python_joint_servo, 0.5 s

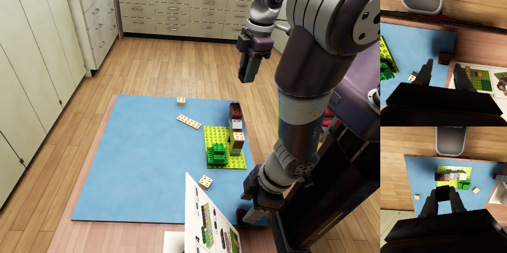R joints -28 11 23 126 -2 20 16, 304 -59 1147, 1 -1 -100, -25 97 -1, 30. L joints 17 49 35 117 -7 -29 -15, 307 252 947, 17 -1 -99, 7 100 0, 52. Torso joints 923. Base. Camera 495 541 1495, -5 -72 -69, -100 0 7
right.servo_j([-0.497, 0.201, 0.398, 2.190, -0.037, 0.353, 0.280])
right.gripper.move(0.030)
left.servo_j([0.303, 0.856, 0.604, 2.037, -0.126, -0.513, -0.254])
left.gripper.move(0.052)
torso.move(0.923)
base.move(0.000, 0.000, 0.000)

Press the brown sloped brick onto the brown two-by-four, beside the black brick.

right.servo_j([-0.514, 0.469, 0.561, 2.053, -0.008, 0.053, 0.500])
right.gripper.move(0.000)
left.servo_j([0.304, 0.856, 0.605, 2.038, -0.128, -0.516, -0.254])
